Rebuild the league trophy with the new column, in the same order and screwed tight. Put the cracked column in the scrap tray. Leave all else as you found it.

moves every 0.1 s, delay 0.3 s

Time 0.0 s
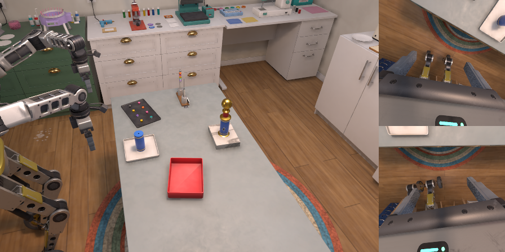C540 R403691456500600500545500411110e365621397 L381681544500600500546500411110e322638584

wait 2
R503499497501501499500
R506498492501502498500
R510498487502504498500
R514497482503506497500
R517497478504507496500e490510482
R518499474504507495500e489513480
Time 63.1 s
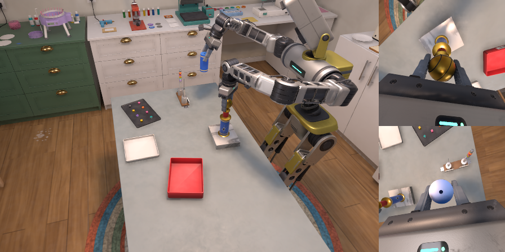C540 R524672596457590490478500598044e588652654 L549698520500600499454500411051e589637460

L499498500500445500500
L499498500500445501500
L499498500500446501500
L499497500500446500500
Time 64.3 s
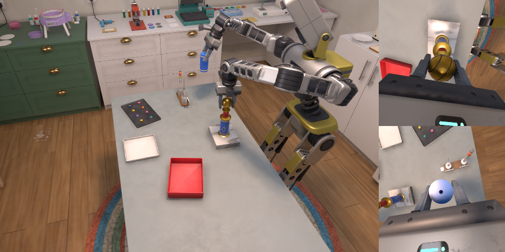C540 R524672596458590491478500598044e588652654 L549697520500600500600500508051e591627463

L500496500
L500494500
L500494500
L500494500
L500494500
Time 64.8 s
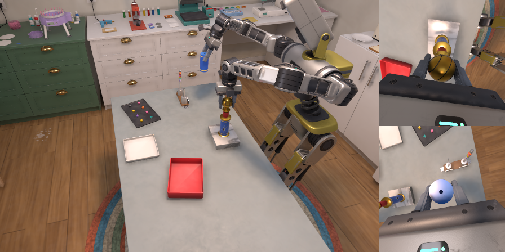C540 R524672596458590490478500598044e588652654 L549696520500600500600500508051e591626463

L500494500
L500494500
hold
hold
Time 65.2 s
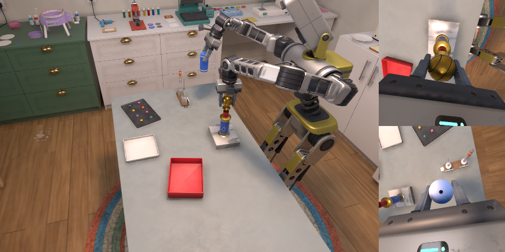C540 R524672596458590490478500598044e588652654 L549694520500600500600500508051e591625463

hold
L502500494500501500500
L505500486500502500500
L508503475500504500500
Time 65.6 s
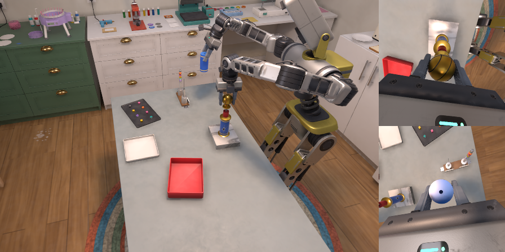C540 R524672596457590490478500598044e588652654 L549693520500600500600500508051e592625463

L510508467500506500500
L511517463500507500500
L511527464500507500500
L511538468499507500500
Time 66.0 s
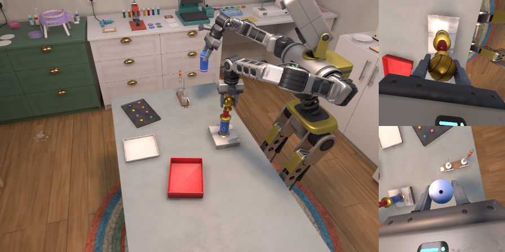C540 R524672596458590490478500598044e588652654 L551694512500600500600500504051e595625454

L510544471499508500500
L508547473500508500500
L508547474500508500500
L507546476500507500500
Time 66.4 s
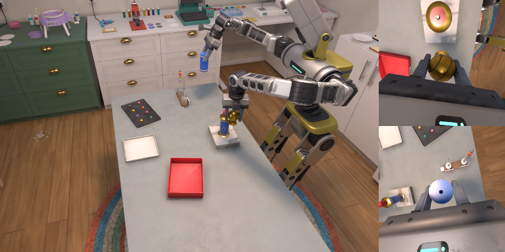C540 R524672596458590490478500598044e588652654 L555704499500600500600500494051e599629445

L506544480500506500500e503519491
L504539486500504500500
L503533492500502500500
L501525496
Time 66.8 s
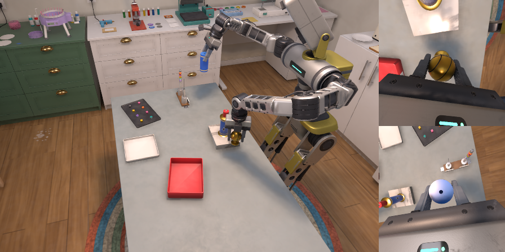C540 R524672596458590490478500598044e588652654 L558727486500600500598500481051e601642437

L500518499
L500511500
L500506500
hold
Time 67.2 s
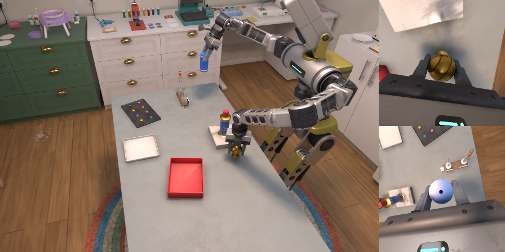C540 R524672596457590490478500598044e588652654 L559740483500600500598500478051e600648437

hold
hold
L500499501500500500529
hold
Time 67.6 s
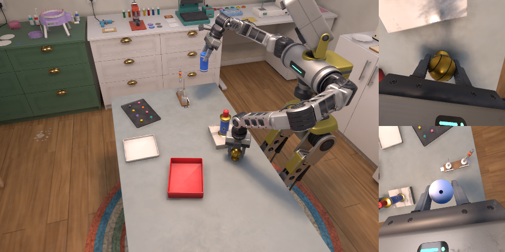C540 R524672596457590490478500598044e588652654 L559743483500600500598500479051e599649437

L500500500
hold
L500498500
L500493500
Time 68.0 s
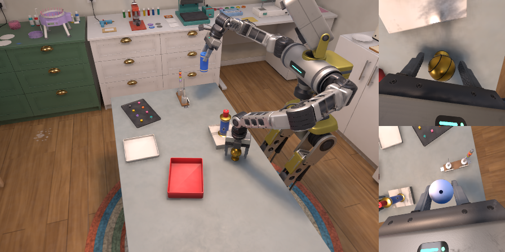C540 R524672596458590490478500598044e588652654 L559743483500600500598500478080e599649437

L500484500
L500476500
L500468501500501500500
L499461503
L498457508500503500503e504476502
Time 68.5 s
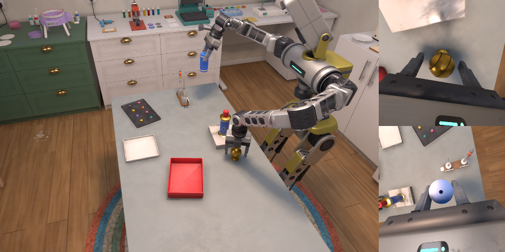C540 R524672596458590490478500598044e588653654 L559739483500600500598500479080e600647437

L497456512500505500500
L495456518500506500500
L493457523500507500500
L491460528500508499500
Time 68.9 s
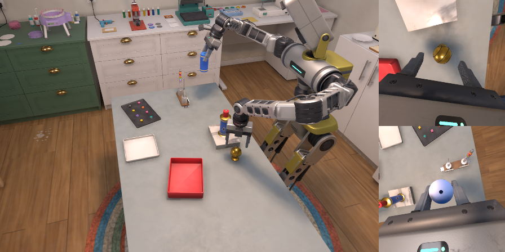C540 R524672596457590491478500598044e588652654 L559721486499600500597501475083e603636436

L490464533500508499500
L489470537500508500500
L488478539500508500500
L488487538500507500500
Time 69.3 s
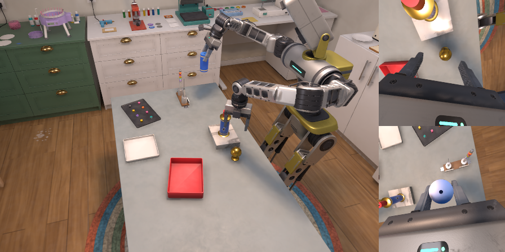C540 R524672596457590491478500598044e588652654 L556703496500600500594500465083e600629444

L489497535500506500500
L491504528500505501500
L494506519500504501500
L497505510
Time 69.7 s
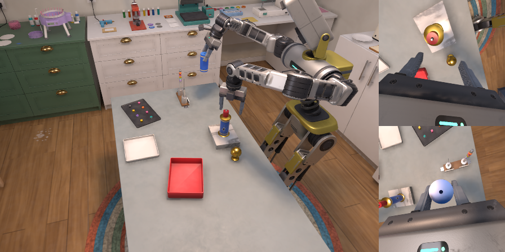C540 R524672596457590491478500598044e588652654 L551694513500600500589500455083e593627457

L499503504501501500500
hold
hold
L500503500
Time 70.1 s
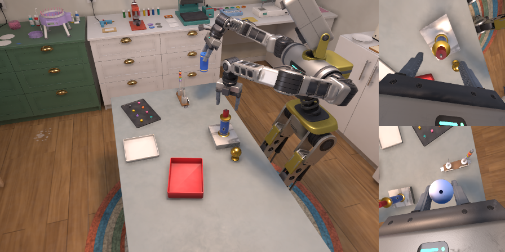C540 R524672596457590490478500598044e588652654 L549697520500600499587500451083e590629462

L499508500
L499514499
L499518499
L500522499
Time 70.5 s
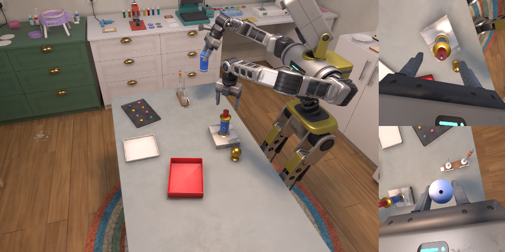C540 R524672596457590490478500598044e588652654 L549697520500600500587500450083e590629462

L500523500
L500520500
L500515500
L500510500
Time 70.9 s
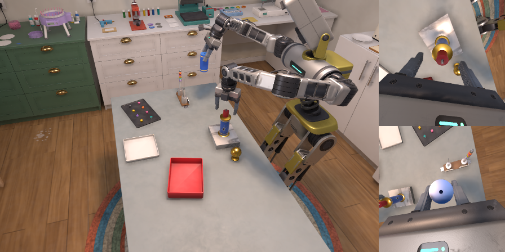C540 R524672596458590490478500598044e588652654 L549706520500600500587500450083e589634462

L500506500
hold
hold
L500500500500500500460
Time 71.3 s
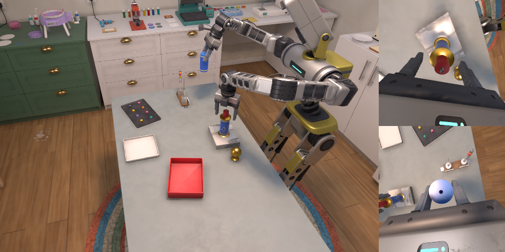C540 R524672596458590491478500598044e588652654 L549712520500600500587500450083e588637462

L500500500500500500460
L500500500500500500460
L500500500500500500460
L500499500500500500490
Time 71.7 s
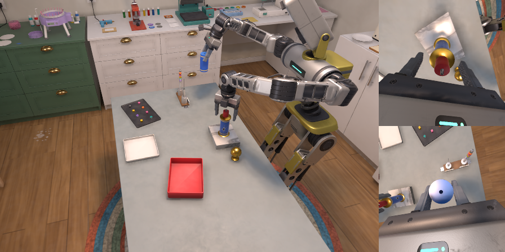C540 R524672596457590490478500598044e588652654 L549712520500600500587500450062e588637462

L500497500500500500490
L500493500500500500490
L500488500
L500483500e503488501
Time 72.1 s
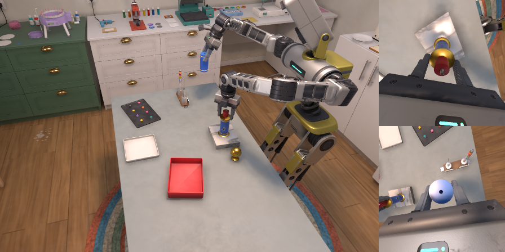C540 R524672596458590490478500598044e588652654 L549712520500600500587500450054e588636462

L500478500
L500476500
L500477500
L500481500
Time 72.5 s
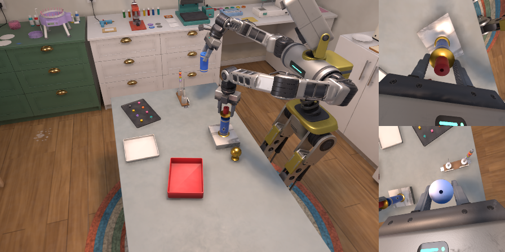C540 R524672596458590490478500598044e588652654 L549706520500600500587500450054e589634462

L500486500
L500491500
hold
L500499500
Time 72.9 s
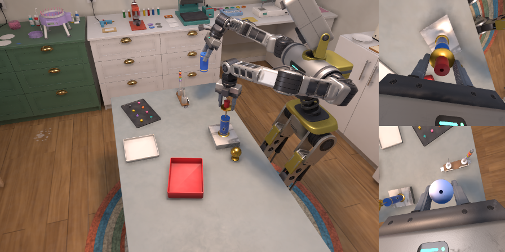C540 R524672596458590490478500598044e588652654 L549697520500600500587500450054e590629462

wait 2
L498499496
L495498490
L491498483
L488501477
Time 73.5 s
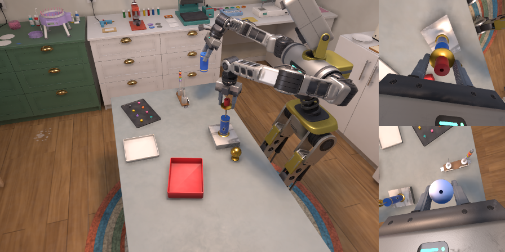C540 R524672596458590490478500598044e588652654 L549695520500600500587500450054e591628462

L485508472
L484515470
L485522471
L486527473
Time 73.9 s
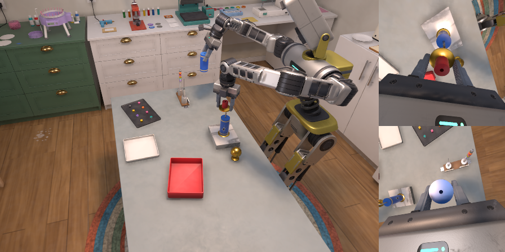C540 R524672596457590490478500598044e588652654 L544695512500600500587500450054e592630457

L486531474
L487532475
L488533477
L489535479
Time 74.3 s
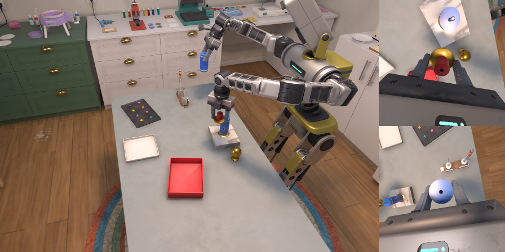C540 R524672596457590490478500598044e588652654 L538704501500600500587500450054e592635454

L490537482
L492538485
L493538487
L494536490
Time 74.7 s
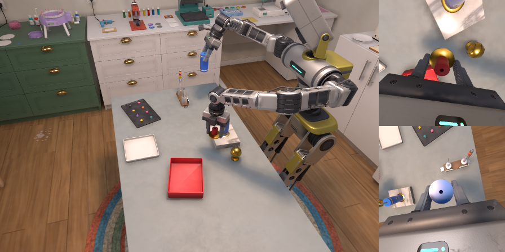C540 R524672596457590490478500598044e588652654 L532721490500600500587500450054e590647452

L496533493
L498528497
L500521499
L500515500
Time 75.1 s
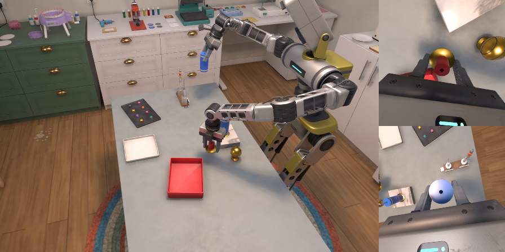C540 R524672596457590491478500598044e588652654 L529737485500600500587500450054e589657454

L500509500
L500505500
L500502500
hold
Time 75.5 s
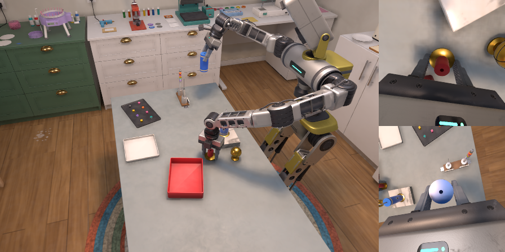C540 R524672596457590490478500598044e588652654 L529745484500600500587500450054e589661455

hold
hold
L500500500500500500528
hold
hold
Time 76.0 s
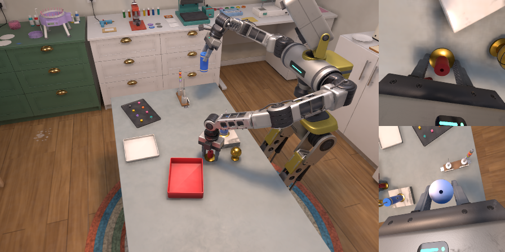C540 R524672596457590490478500598044e588652654 L529746484500600500587500450054e589662456

hold
L500497500
L500492500
L500483500
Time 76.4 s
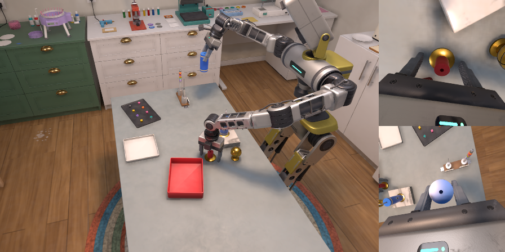C540 R524672596458590490478500598044e588652654 L529746484500600500587500450082e589662456

L500473500
L501464502499500500492
L503457504498501501500
L505454509496503502500e504465497
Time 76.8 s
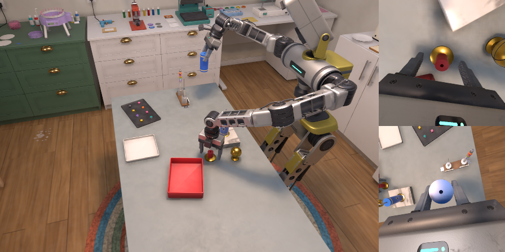C540 R524672596458590490478500598044e588652654 L529739484500600500587500450082e589657454

L508452513494505503500
L510453517493505504500
L511454519493506505500
L514458524492506504500
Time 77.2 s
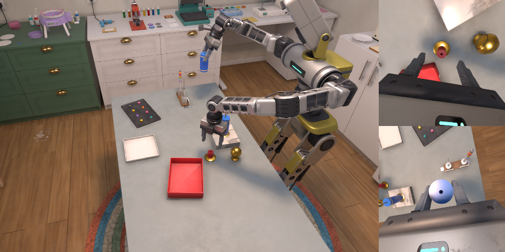C540 R524672596458590491478500598044e588652654 L531722487497600496585500448074e590647452

L517462529492506504500
L520469534492506505500
L522475537493506506500
L522485538493507506500
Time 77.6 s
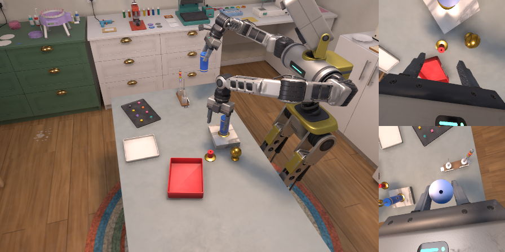C540 R524672596457590491478500598044e588653654 L536703496489598485580500440074e592632454

L521497537493507505500
L519510533493506505500
L516521528494505505500
L512522521496504504500
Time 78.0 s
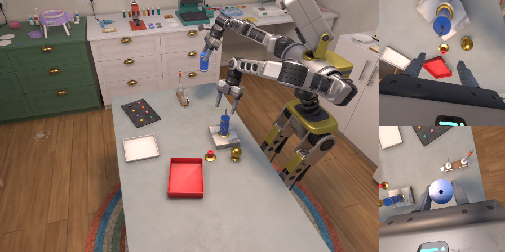C540 R524672596457590491478500598044e588653654 L546694512478595476574501433074e593622463

L508517515497503503500
L504510508
L502505503
hold
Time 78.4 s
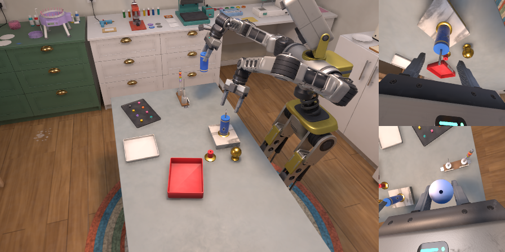C540 R524672596458590491478500598044e588653654 L553702523469590470569500427074e590622477

hold
hold
L498503499
L497508497
L495515495
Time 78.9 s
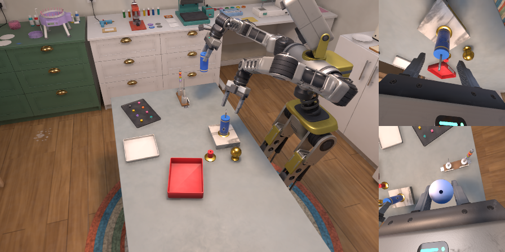C540 R524672596457590490478500598044e588653654 L554704524468590470569500427074e590623478

L493520493
L491524491
L491524491e495512501
L492521493
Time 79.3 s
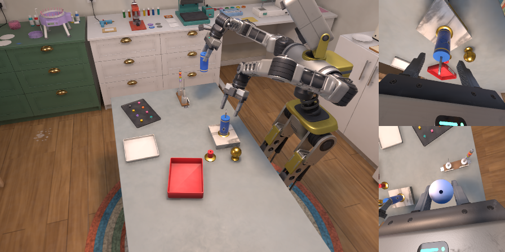C540 R524672596457590490478500598044e588653654 L552708523469590470569500427074e589625478

L494516495
L496511496
L498506498
L500503499
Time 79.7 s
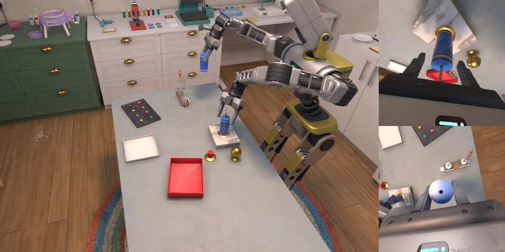C540 R524672596457590491478500598044e588652654 L548719519469590470569500427074e586631478

hold
hold
L500499500500500500460
L500499500500500500460
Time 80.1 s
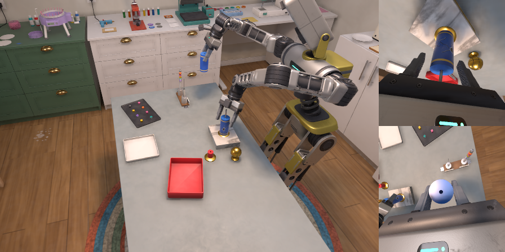C540 R524672596458590491478500598044e588652654 L547720518469590470569500427074e586632478

L500500500500500500460
L500500500500500500490
L500499500500500500490
L500494500500500500490
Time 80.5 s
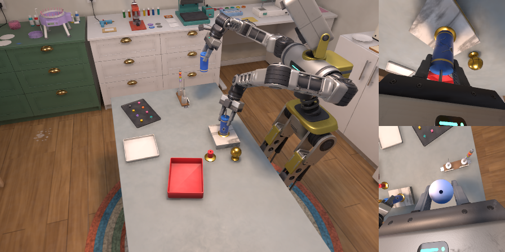C540 R524672596458590490478500598044e588652654 L547720518469590470568500427045e586632478

L500487500
L500477500
L500468500
L500460500
L500456500
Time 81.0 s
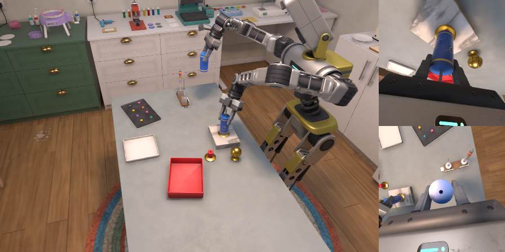C540 R524672596458590490478500598044e588652654 L547716518469590470568500427044e587629477

L500454500
L500454500
L500458500
L499463500
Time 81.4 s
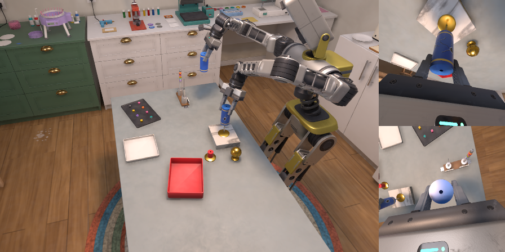C540 R524672596458590490478500598044e588652654 L547701518468590470568500427044e590622474

L499473500
L500483500
L500492500
hold
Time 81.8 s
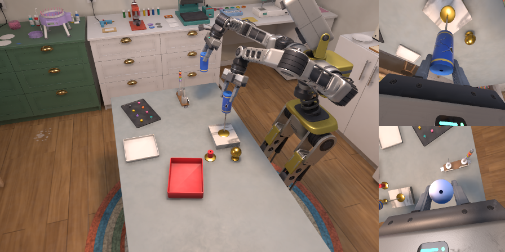C540 R524672596457590490478500598044e588652654 L547683518468590470568500427044e595614472

hold
R502500494 L496500495
R504500486 L492499489e503498494
R508500473 L486501479
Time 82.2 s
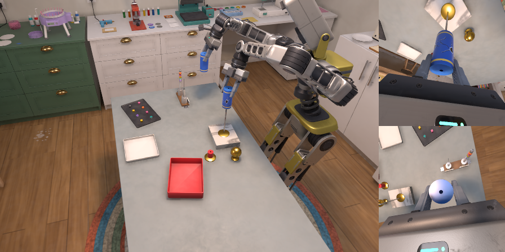C540 R524672596458590490478500598044e588652654 L547678519469590470569500427044e596613472

R512501463 L481504472
R514502455e474497477 L477510466
R515502451e471494471 L474516462
R516501448 L473521462500500501500
